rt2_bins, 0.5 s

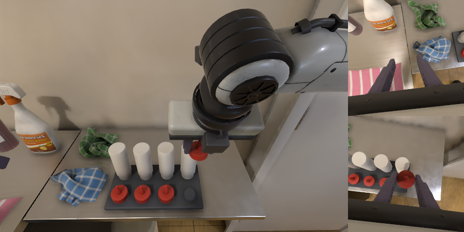R 406 -57 1099, 43 0 -90, 0 -100 0, 45. L 372 408 1090, 42 0 -91, 0 -100 0, 55. Base. Head 0 37. Camera 157 0 1379, 80 0 -60, 0 -100 0

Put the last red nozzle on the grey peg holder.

0 104 137 89 128 128 128 173 128 128 128 128 128 128 146 128 128 128 128 128
